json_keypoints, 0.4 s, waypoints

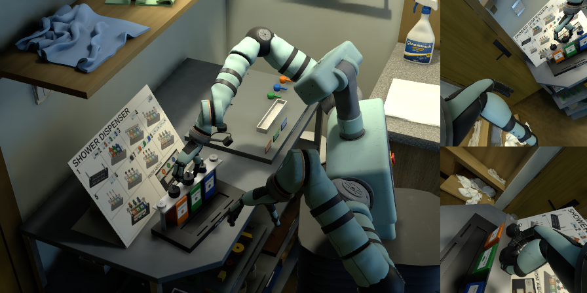R 526 42 130, -1 0 -100, 72 70 -1, 27, tips 12 21 104, 20 59 105, 5 60 105. L 301 384 315, 0 0 -100, -100 0 0, 81, tips 13 10 103, 18 -89 104, 3 -90 105. Base. Camera 204 1410 1329, 13 -78 -61, -99 -15 -2
{"right": {"points": [527.3, 42.5, 249.8, 509.6, 25.6, 130.0, 543.2, 58.1, 129.6], "thumb": [12.0, 20.6, 104.1], "index": [19.8, 59.5, 105.2], "middle": [5.1, 60.4, 105.2]}, "left": {"points": [301.5, 383.9, 434.8, 250.9, 383.7, 315.0, 351.5, 383.8, 314.7], "thumb": [12.7, 10.3, 103.3], "index": [17.8, -89.0, 104.3], "middle": [3.4, -89.5, 105.2]}, "base": [0.0, 0.0, 0.000]}

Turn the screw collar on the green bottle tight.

{"right": {"points": [528.1, 42.4, 250.3, 511.0, 41.1, 130.4, 544.2, 42.8, 130.2], "thumb": [12.4, 21.9, 104.3], "index": [20.3, 58.5, 105.1], "middle": [5.5, 59.2, 105.1]}, "left": {"points": [301.6, 383.8, 434.8, 251.0, 383.7, 314.9, 351.6, 383.8, 314.7]}}
